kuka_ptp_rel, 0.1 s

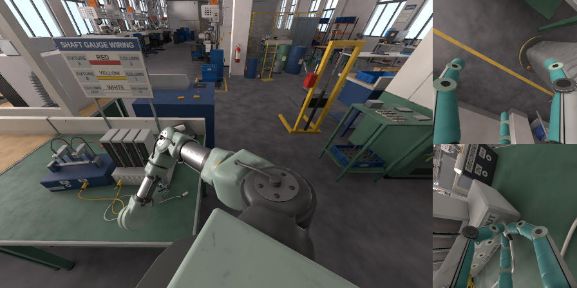R joints 78 22 -128 99 90 -135 25, 515 -296 43, 44 -76 -48, -25 41 -88, 7, tips 0 -9 143, 10 7 143, -10 7 144. L joints 125 65 -103 112 -115 127 -87, 398 357 359, 0 0 -100, 0 -100 0, 142, tips 0 82 147, 71 -41 147, -71 -41 147. Torso joints 458. Base. Head -60 40. Camera 66 -68 654, 38 -67 -64, -87 -50 0

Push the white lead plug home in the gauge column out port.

R: PTP_REL {A1 0.07, A2 -0.26, A3 -0.11, A4 0.16, A5 0.49, A6 -0.30, A7 0.50}
R: GRIP(0.0)
R: SET_index({index_x 1.0, index_y -1.4, index_z 0.4})
R: SET_middle({middle_x -0.9, middle_y -1.3, middle_z -0.2})
L: PTP_REL {A1 -0.02, A2 -0.06, A3 0.01, A4 -0.03, A5 0.01, A6 -0.01, A7 0.03}
